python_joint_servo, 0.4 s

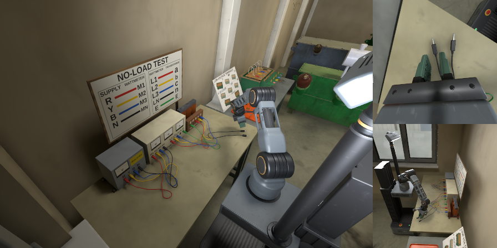R joints 49 49 84 -28 52 112, 353 -443 71, -29 -22 -93, -60 80 0, 22. Torso joints 509. Base. Camera 67 616 872, 47 -63 -62, -79 -61 2
arm.servo_j([0.857, 0.861, 1.464, -0.485, 0.902, 1.958])
arm.gripper.move(0.022)
torso.move(0.509)
base.move(0.000, 0.000, 0.000)

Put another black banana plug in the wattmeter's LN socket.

arm.servo_j([0.857, 0.866, 1.463, -0.498, 0.895, 1.970])
